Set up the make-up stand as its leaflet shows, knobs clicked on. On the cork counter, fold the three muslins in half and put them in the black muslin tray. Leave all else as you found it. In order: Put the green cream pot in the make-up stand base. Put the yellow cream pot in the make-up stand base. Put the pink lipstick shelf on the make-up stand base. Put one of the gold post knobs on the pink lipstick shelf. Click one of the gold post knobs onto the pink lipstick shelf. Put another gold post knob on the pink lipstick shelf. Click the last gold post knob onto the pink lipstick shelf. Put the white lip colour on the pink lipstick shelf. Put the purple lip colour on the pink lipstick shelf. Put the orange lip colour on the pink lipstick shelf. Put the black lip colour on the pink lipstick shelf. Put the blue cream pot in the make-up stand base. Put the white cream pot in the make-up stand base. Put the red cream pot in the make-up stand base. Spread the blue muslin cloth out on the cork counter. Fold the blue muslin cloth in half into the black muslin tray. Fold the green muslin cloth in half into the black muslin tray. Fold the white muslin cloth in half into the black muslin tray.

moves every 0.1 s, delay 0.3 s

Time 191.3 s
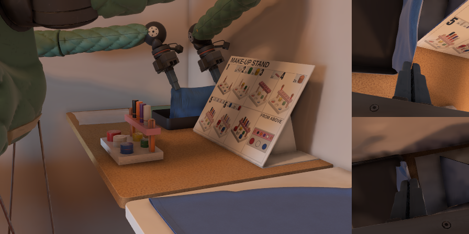C513 R543549620538590479539464415002e558452517 L502548600538590480538465415002e354507602

L499498499
hold
hold
hold
R499499499
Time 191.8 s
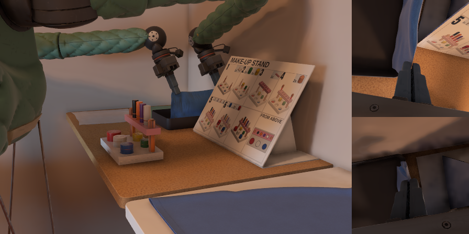C513 R544552619538590479539464415002e559457516 L502551600538590480538464415002e354508602

hold
hold
hold
R498501501 L498502501
R497505503 L497506503
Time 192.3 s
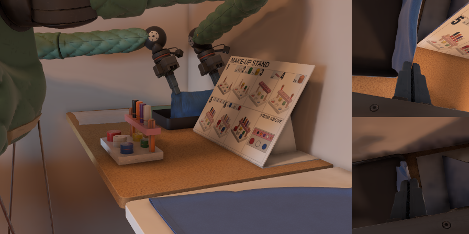C513 R544552619538590479539464415002e559457517 L502552600538590480538464415002e354508602

R496508507501500501500 L495509507500500501500
R494509511 L494509511501500501500
R493508513502500501500 L493508513503500501500
R492508514503500501500 L492508514503499501500
R493508513504500501500 L493508513503499501500
R493509512504500501500 L493509512503500501500
